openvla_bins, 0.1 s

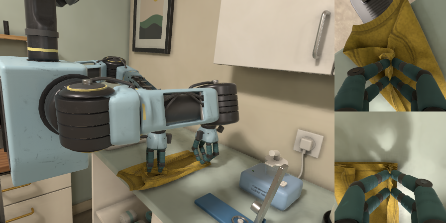R 143 186 844, -8 97 25, 62 24 -74, 0, tips 18 -8 129, 19 8 130, -19 8 130, -19 -8 129. L -43 192 737, -8 97 24, -15 -25 96, 0, tips 19 9 129, 19 -7 129, -19 -8 129, -19 7 129. Base. Camera 1288, 8 -97 -25

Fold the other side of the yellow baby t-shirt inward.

128 127 128 128 128 128 0 128 128 128 128 128 128 128 128 128 128 128 128 128 128 129 129 129 128 0 128 128 128 128 128 128 128 128 128 128 128 128 128 128 128
